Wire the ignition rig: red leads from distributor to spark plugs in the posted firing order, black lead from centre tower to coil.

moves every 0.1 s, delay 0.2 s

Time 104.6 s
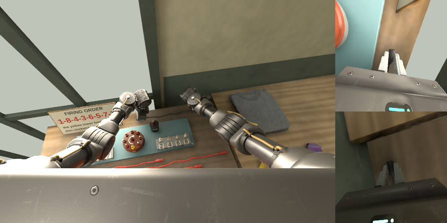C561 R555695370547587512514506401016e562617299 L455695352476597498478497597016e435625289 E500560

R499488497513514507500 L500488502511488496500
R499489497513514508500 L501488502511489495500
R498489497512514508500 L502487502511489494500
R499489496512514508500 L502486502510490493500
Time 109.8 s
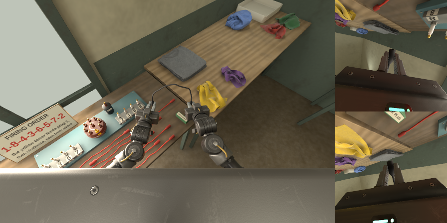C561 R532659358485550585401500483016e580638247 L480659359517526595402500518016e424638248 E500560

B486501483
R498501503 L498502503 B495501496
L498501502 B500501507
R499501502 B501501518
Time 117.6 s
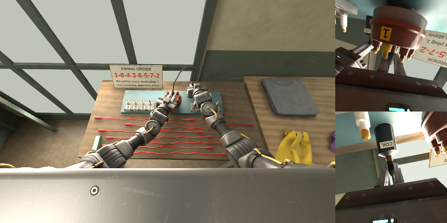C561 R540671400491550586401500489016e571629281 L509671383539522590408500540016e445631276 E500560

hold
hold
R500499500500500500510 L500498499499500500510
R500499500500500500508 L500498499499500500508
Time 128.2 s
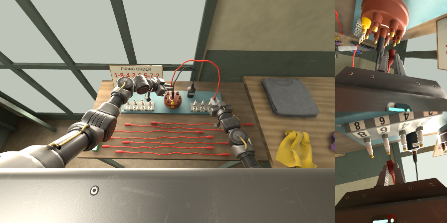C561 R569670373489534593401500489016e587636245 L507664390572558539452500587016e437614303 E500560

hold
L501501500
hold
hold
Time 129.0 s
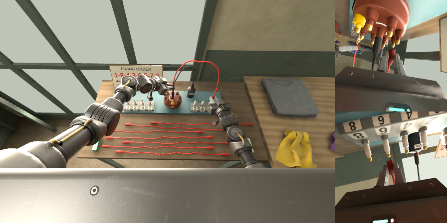C561 R569672376490535593401500489016e585636250 L509666392571558540451500587016e441609308 E500560

R499507500 L500507500
R500507500 L500507500500500500500
R500506500 L500506500
R500504500
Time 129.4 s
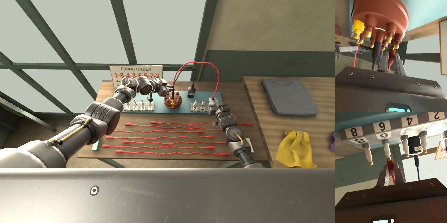C561 R569675376490535593401500489016e585636250 L509669392572557539452499588016e442609308 E500560

hold
hold
hold
R500509500 L499510500
R500514500 L500516500
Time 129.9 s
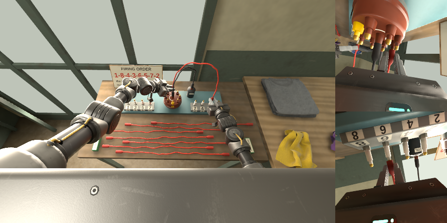C561 R569675376490534593401500489016e585636251 L509669393572557540452500588016e442608309 E500560

R500516500 L500518500
R500516500 L500517500
R500517500 L501520501498499503500
R500517500 L500521501
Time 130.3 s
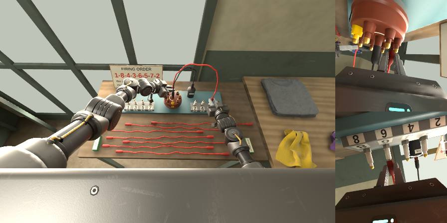C560 R569677378490532594401500489016e584637253 L510671394573555540452499588016e445605313 E500560

R500519500 L499522500
L499519500497500503500
Re498501500 Le506498501
hold
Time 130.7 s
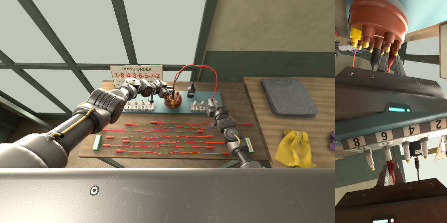C560 R569678379490531595401500489016e584637255 L510672395573555542451498587016e448599318 E500560

hold
R500519500
L499519500497500504500
hold
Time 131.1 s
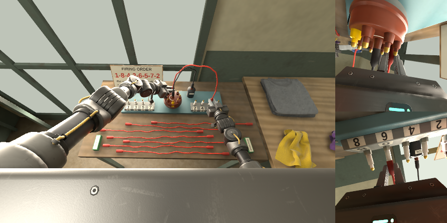C560 R569678379490530595401500489016e584637255 L510672395573554541452499588016e449598319 E500560

hold
R500510500 L502511499496500504500e486519489
R500502500 L501502499e475529482
R500499500 L499499500e481522484
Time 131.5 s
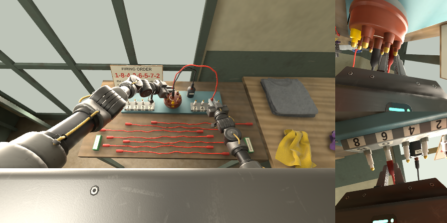C560 R569678379490530595401500489016e584637255 L510672395574554541452499588016e449598319 E500560

L499498500499500502500e495506494
Le501498500
hold
hold
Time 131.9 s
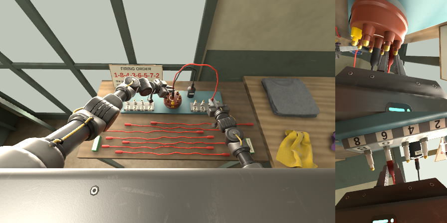C561 R569677376489535593401500489016e584637250 L509671392572557539452500588016e441606311 E500560

hold
hold
R500498499500500500510 L500498500500500500510
R500498499500500500508 L500498500500500500508
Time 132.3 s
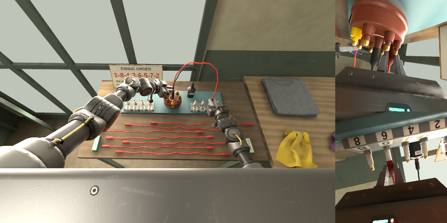C561 R569678376489535593401500489016e584637250 L509672392572558539452500588016e441605311 E500560

hold
hold
L499501498
R500499495 L496499497
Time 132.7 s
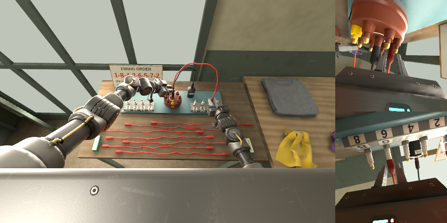C561 R569677376489535593401500489024e584637251 L509671393572558539452500588024e441605312 E500560

R501497488 L491495494
R502493478 L483490488
R503491472500500499500 L478487483501500501500
R504493470499499496500 L475490480504500503500
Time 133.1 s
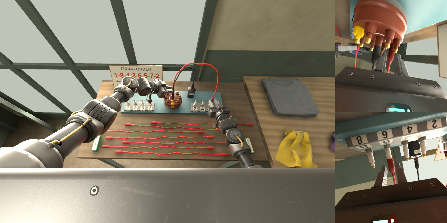C561 R569676373489535593401500489024e584637248 L507670391572558539452500588024e438608309 E500560

R504497474497498494500 L476495480506500506500
R504502480495497490500 L478501481509500510500
R504505484493496487500 L479503482511500514500
R504507486491495486500 L479505482513499516500
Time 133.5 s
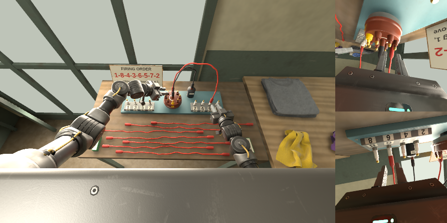C561 R570674363490537592401504488024e588636238 L499666385569559542452494588024e426617299 E500560

R505507486490495485500 L478505482513499516500
R506507486490495485500 L478507481512498517500
R505507487490495484500 L477507481511497518500
R506507488489495484500 L478508480509497517500
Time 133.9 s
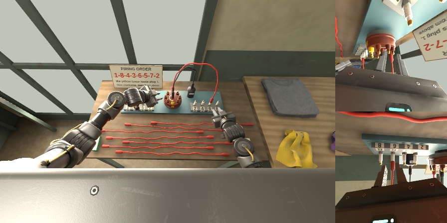C561 R572676357492549587404520480024e593635235 L490668377556564552455471584024e416624287 E500560

R506508488489495484503 L478509480508497517503
R507507488488495484500 L478510480506496517500
R507507488487495484500 L479510479504496517500
R507506489487494485500 L479510479502496516500
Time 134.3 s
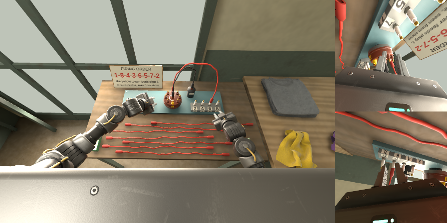C561 R575679351500564577414539468026e596634235 L480671368535568564463447577027e409627277 E500560

R506507490487494485500 L480511479501496515500
R507507491487494485500 L480512480498496515500
R507506491487494485500 L481513481496496515500
R508505492486494486500 L481512483495496514500
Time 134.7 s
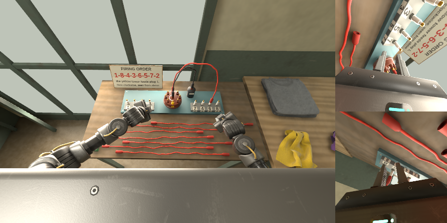C561 R577682347509575565426549453027e600633238 L471676360516572567471438573027e404628272 E500560

R508506492485494486500 L482512483494496514500
R507506493485494487500 L482511484492497513500
R507505493485493487500 L482511485490497513500
R507504493485493487500 L481511487489498513500
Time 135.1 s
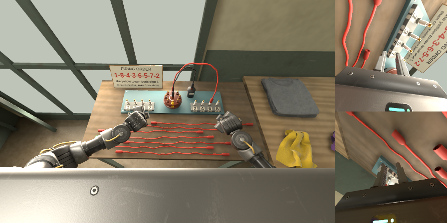C561 R580684344520584551441551438027e603631245 L464680353498579562480439577027e403627274 E500560

R507504492485493487500 L482510488488498512500
R507505493484493488500 L482510489487499512500
R506504493484493489500 L483508490486499511500
R506504493484493490500 L482508492485499511500
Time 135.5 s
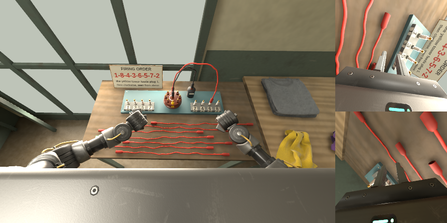C561 R583686341530588537455547424027e605629253 L457684348485585551486447584027e404627274 E500560

R505504493484492490500 L482507494485500511500
R506504493483492490500 L482506496485500511500
R506504492483492490500 L482505497484501511500
R505503493483492490500 L482504498484501510500
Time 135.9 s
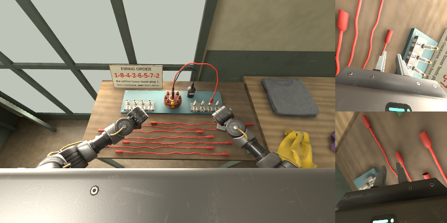C561 R585688338539589521469535412027e602629260 L450687345471590534493463593027e410630273 E500560

R505503493484492491500 L482503499484502510500
R505502493484492492500 L482503499485502509500
R505502493485492493500 L485502500486503508500
R504501495489494494500 L488502500489502506500
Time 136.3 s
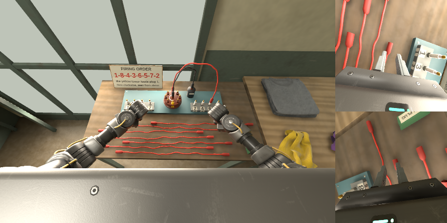C561 R588689335551586504485514402027e598629265 L442689344457589512499486599027e417630276 E500560

R503501497493496496500 L492501501493501504500
R501501499496498498500 L496500499497501503500
R500500499 L498499500
L499500500500500500500
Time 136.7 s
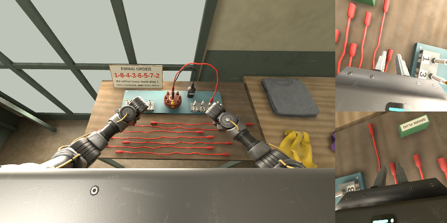C561 R589690333557582497493501400027e596629269 L438690344451587502502499600027e421629280 E500560

hold
hold
R500501500501500500494 L501501500500500500494
R500505500 L501505499500501500500
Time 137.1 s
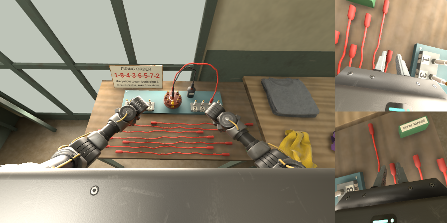C561 R589690333557582496493500400027e596629270 L437690344450587501502500600027e421628281 E500560

R500510499500501500500 L500510499500503500500
R499516499 L500515498500503500500
R499518500500501500500 L499518499500502500500
R499516500 L500516499500501500500
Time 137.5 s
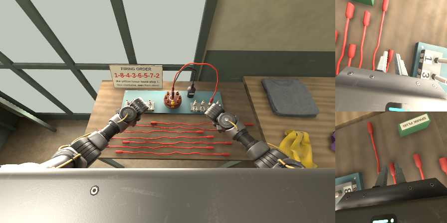C561 R589692333557582496493500400021e595629270 L438693344450587502505500600021e421629281 E500560

R500512500 L500512500
R500507500 L501506500
L500502500
hold
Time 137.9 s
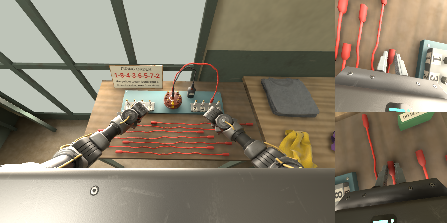C561 R589698333557582496492500400021e594629271 L437699343450586503506500600021e422629281 E500560

R500500500500500500479 L500500500500500500479
hold
hold
L500500500
hold
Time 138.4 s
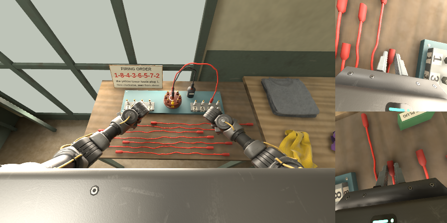C561 R589699333557582496492500400018e593629271 L438699344450586503506500600021e422629281 E500560

hold
R500496500501500500500 L500497500501500500500
R499492501502501500500 L499493500502499499500
R496488503505504501500 L497488501504497499500
R493485505508506502500 L494485503507494498500
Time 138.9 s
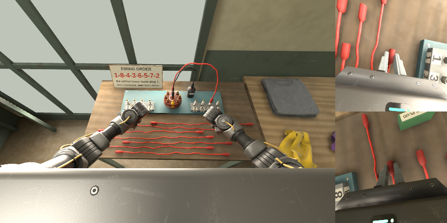C561 R589698333557582496492501400016e594629271 L438698344450587504506499600016e422628281 E500560

R490483508512508503500 L491485504511490497500
R489483510515510503500 L490486505513488497500
R487484511516511504500 L489486505514487496500
R487484511516512505500 L490486506514488495500
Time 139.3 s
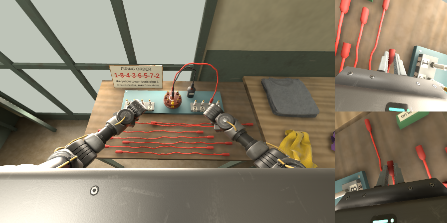C561 R586692336555584502483513402016e595629270 L435693345452588508496488599016e417629279 E500560

R486484510516512506500 L489486505514487495500
R485484509516512506500 L490487504513487495500
R484484508515511506500 L490487502513487494500
R484484506515511507500 L490487501513487493500
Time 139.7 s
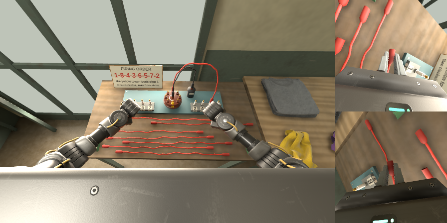C561 R581686339551586511468530410016e597628270 L432688347455588516480472594016e410628276 E500560

R483484502515512507500 L491487501513488493500
R482485499515512507500 L491488500513488493500
R481485499515511508500 L492488500514488492500
R481486499515511508500 L492488500514488492500
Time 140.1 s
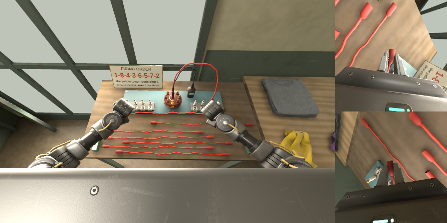C561 R574679342545586523449546427016e600627270 L427682348460588526459458581016e404628272 E500560

R481486500515511508500 L492489500514489491500
R479486501515511509500 L493489501514490491500
R478486501514511509500 L494490502514490490500
R476487501514511509500 L496490502514491490500
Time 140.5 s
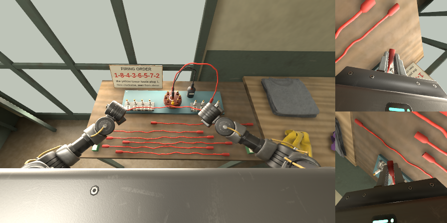C561 R566674341540585534434553446016e604624273 L424677348466587537441450564016e397627267 E500560

R474488502514511509500 L498491501514492489500
R472489503514510510500 L499492501514492489500
R469489504514510511500 L502493502513493488500e502506478
R466490504514510511500 L506493503513494487500e509509475
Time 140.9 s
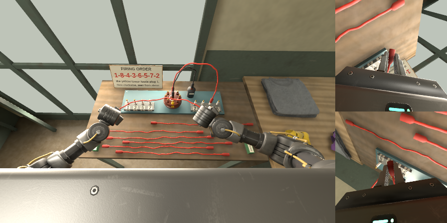C561 R557668342536582545421552468016e605619281 L423673348473583549427449546016e392626261 E500560

R464491507514510511500 L509494503513494487500e514511473
R461493510514510511500 L511494505513495486500e514510475
R459494515513510512500 L513495507513496486500e516510476
R457494520513510512500 L515495509512496485500e516509480
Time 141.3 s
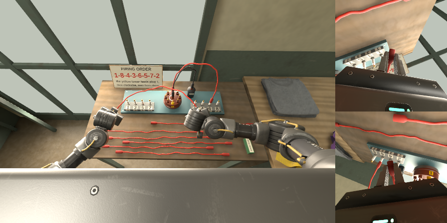C561 R545665344532577555412546486016e601614292 L425671349481578560417455532016e394629252 E500560

R456494526513509512500 L518496511512497484500
R454495531513509512500 L520497513511498484500
R454497534513508513500 L521497515511498484500
R453497535513508513500 L522497516511499484500
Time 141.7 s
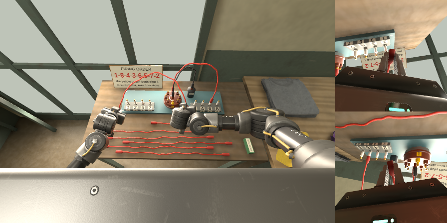C561 R526663353528570566405530508016e587610304 L432669353495569573406471520016e401633244 E500560

R453498535512507512500 L523498517511499485500
R455498536511507511500 L523499517510500486500
R464500535510505509500 L521499520508500488500
R475502536508503507500 L518500524506500490500
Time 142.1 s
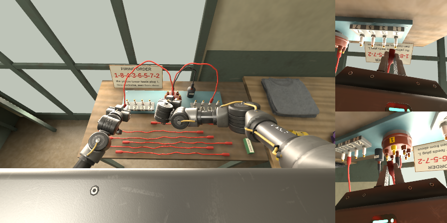C561 R507662367525562574403511523016e568608309 L441668360507557582402489515016e407635243 E500560

R490504534504501505500 L512502529
R501506532 L509504531501500498500
R507507527500500501500 L506506527
R507508522 L504507521
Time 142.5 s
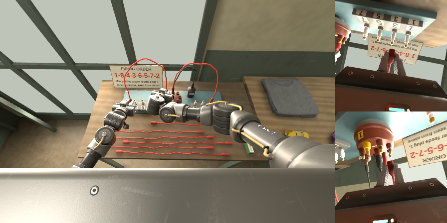C561 R499663382523557579404500528016e554608308 L447669370513550586401500515016e413636249 E500560

R505507513 L502507513
R502505507 L500505507
hold
hold
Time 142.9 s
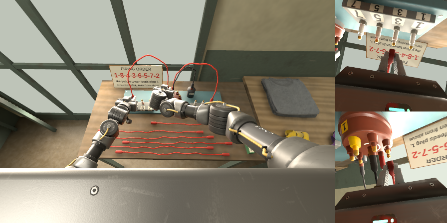C561 R501665389523558579404500528016e550608307 L448672378513550585401500515016e416636257 E500560

R501500500
hold
L500500500
L500501500
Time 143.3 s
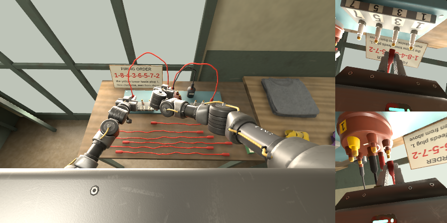C561 R501666390523558579404500528016e549608307 L448672378513550585401500515016e416636258 E500560

R500502499 L500503501
R500505499 L500505501501501499500
R500508499 L500507500
R500508500 L500508499500500500500
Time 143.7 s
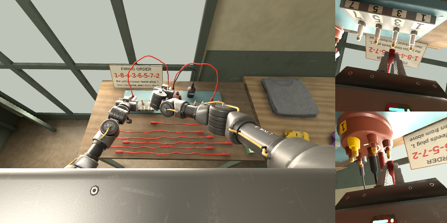C561 R501666390523558579404500528016e549608307 L448673378513550585401500515016e416636258 E500560

R500507500 L500507499
R500505500 L500505500
L500504501
hold
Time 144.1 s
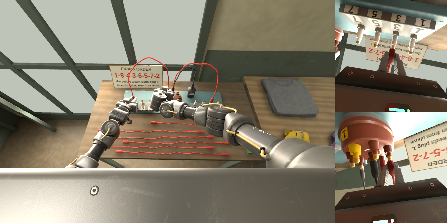C561 R501669390523557579404500528016e548609306 L448675378513550586401500515016e417636258 E500560

hold
R501510500 L500509500
R501516500 L500515500
R501521500 L500519500
R501523500 L500522500
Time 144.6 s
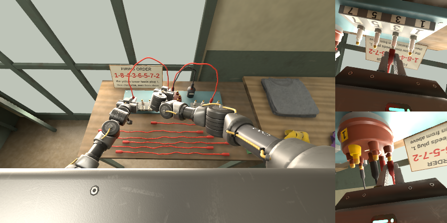C561 R501670390523557579404500528016e547609306 L448676379513549586401500515016e417636259 E500560

R501523501 L501521501
R501521501
hold
hold
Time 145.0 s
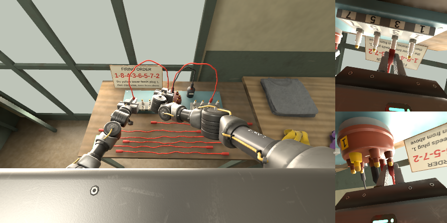C560 R501672392523554581404499528016e542610307 L448679381513546588401500515016e418636262 E500560

hold
R501509501 L500509500
R501501500 L500501500
R501499500 L501499500
R501498500
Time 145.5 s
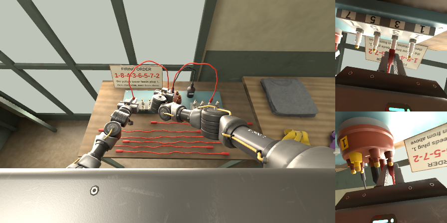C560 R501672392523554581404499528016e543610306 L448678380513547588401500515016e418636261 E500560

hold
hold
hold
R500498500500500499510 L500498500500500500510
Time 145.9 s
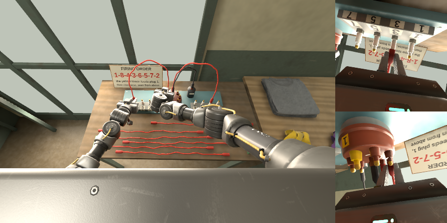C561 R501671390523558578404500528016e546610305 L448678378513550586401500515016e418636258 E500560

R500498500501500499508 L500498499500500500508
R500498500501500500500
R501501499500500500500
R500500498 L500500498
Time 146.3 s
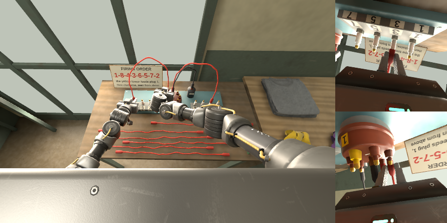C561 R501671390523557579404500528026e546609305 L448678378513550585401500515017e418636258 E500560

R498497494 L499498494
R496493488 L498495487
R495489479 L496491478
R496487471499500499500 L495489472500501502500
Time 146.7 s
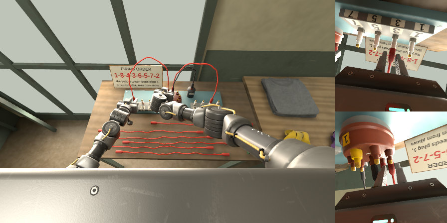C561 R501671389523557579404500528024e546610305 L448677377513550585401500515024e417636257 E500560

R500486466498499498500 L494491471498502505500
R506488466496499496500 L493496475495503509500
R513489467493498494500 L492501481493503513500
R518490468491497493500 L490504485491504516500e486496501
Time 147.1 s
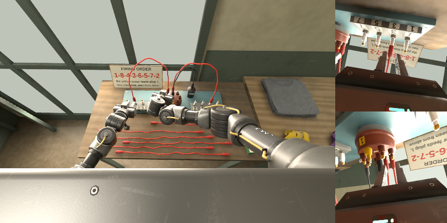C561 R500666379523558578404502527024e553610306 L446673368513551585401497516024e413636249 E500560

R522491468490497493500 L490505486490505518500
R523492467490496493500 L489504487489506518500
R522493468490495493500 L490505486489506517500
R522494468489493493500 L488505487488506517500
